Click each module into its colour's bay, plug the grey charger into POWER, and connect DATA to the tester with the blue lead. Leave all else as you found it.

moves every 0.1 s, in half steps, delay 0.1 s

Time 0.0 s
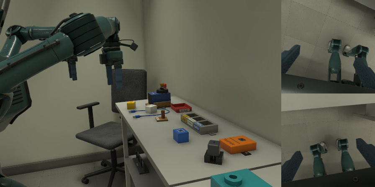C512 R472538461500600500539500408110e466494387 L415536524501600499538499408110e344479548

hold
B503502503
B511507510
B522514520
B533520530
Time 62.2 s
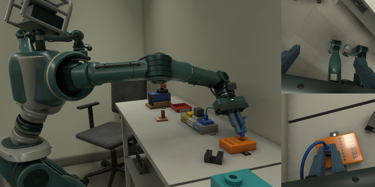C512 R582580436516576437403500475011e513521430 L408536594501600500567499426110e333479592

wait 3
R500508498
hold
R498508500
hold
R498508502
hold
R500508502
R502508504
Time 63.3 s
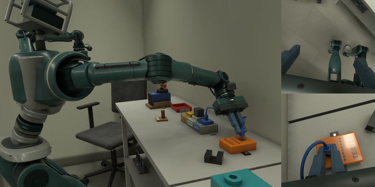C512 R582580436517576437403501475011e513521430 L408536594501600500567499426110e333479592

R502508502
R502508500
R504508500
hold
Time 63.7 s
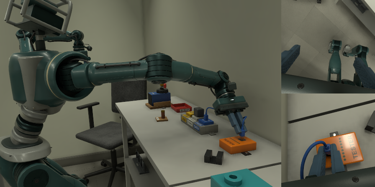C512 R582580436516576437403500476011e513521430 L408536594501600500567499426110e333479592

R504508498
R502508496
R501508494
hold
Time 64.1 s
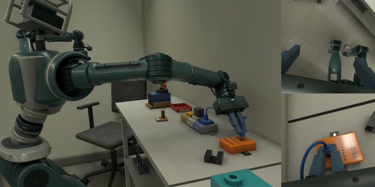C512 R582580436516577438403500475011e513521430 L408536594501600500567499426110e333479592

R499508494
R497508494
hold
R495508493
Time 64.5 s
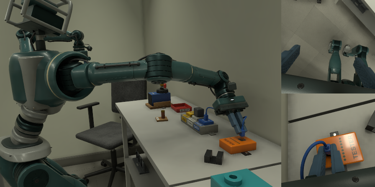C512 R582580436517577438403501475011e513521429 L408536594501600500567499426110e333479592

R494508495
R496508498
R496508500
R498508502
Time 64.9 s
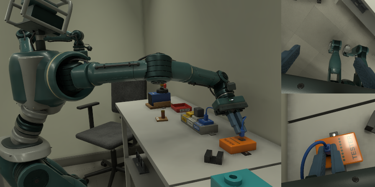C512 R582580436517576438403501475011e512521429 L408536594501600500567499426110e333479592

hold
R500510504
R501508506
R503508508
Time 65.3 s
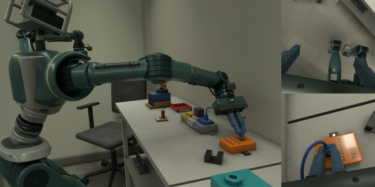C512 R582580436516576437403500476011e513521430 L408536594501600500567499426110e333479592

R503508508
R505508507
R508508505
R508508503
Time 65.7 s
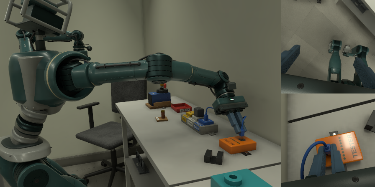C512 R582580437515576437403500476011e513521431 L408536594501600500567499426110e333479592

R506508499
R506508497
R505508492
R505508490
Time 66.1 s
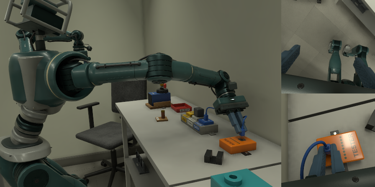C512 R582580437515577438403499475011e513521431 L408536594501600499568499426110e333479592

R505508486
R505508488
R503508488
R501508492
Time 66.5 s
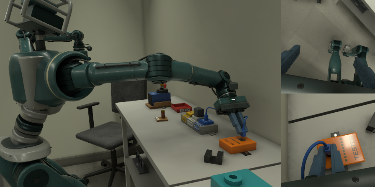C512 R583580436516577438403500475011e513521430 L408536594501600499567499426110e333479592

R499508494
R497508494
hold
R497508494
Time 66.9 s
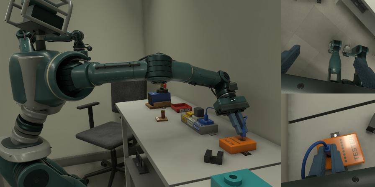C512 R582581436516577438403500475011e513521429 L408536594501600499567499426110e333479592

R500506496
R500506496
R500508498
hold
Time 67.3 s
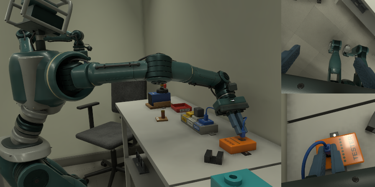C512 R582581436516577438403500475011e513521429 L408536594501600500567499426110e333479592

R500508498
R500510498
hold
R500510498
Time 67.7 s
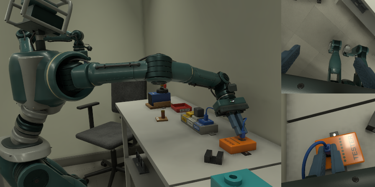C512 R582582436516577438403500475011e513522430 L408536594501600500567499426110e333479592

R500510498
R500510498
R500512498
hold
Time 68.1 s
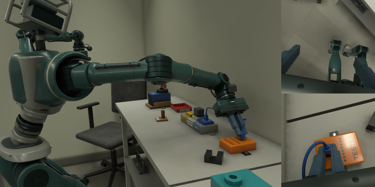C512 R582582436516576438403500475011e513522430 L408536594501600500567499426110e333479592

R500512498
R500514498
R500514498500500502500
hold
R500514496500500500500
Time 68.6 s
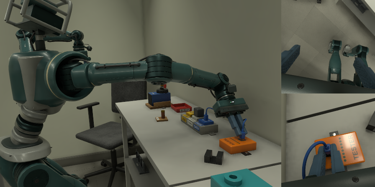C512 R582582436516576437403500475011e513522430 L408536594501600500567499426110e333479592

R500514496498500500500
R502502500500500502500
hold
R502502500502500500500
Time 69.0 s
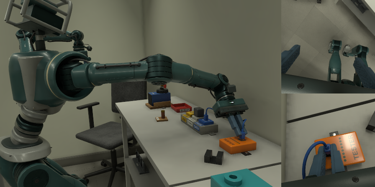C512 R582583436516575436403499475011e513522431 L408536594501600500567499426110e333479592

hold
hold
R502502498504500498500
R500502498506500499500
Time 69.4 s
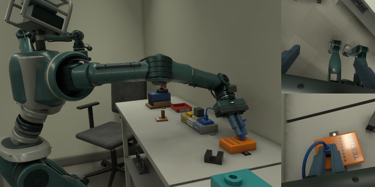C512 R582583436516576437403500475011e513522430 L408536594501600500567499426110e333479592

R500514498506500499500
R498528500508500501500
R496538500510500501500
R496546500512500503500
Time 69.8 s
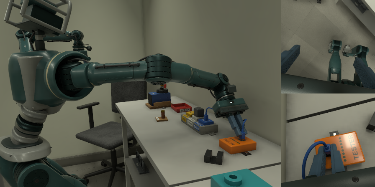C512 R582583436518576438403502475011e513522429 L407536594501600499567499426110e333479592

R496548500
R496544498
R496540498507500507500
hold
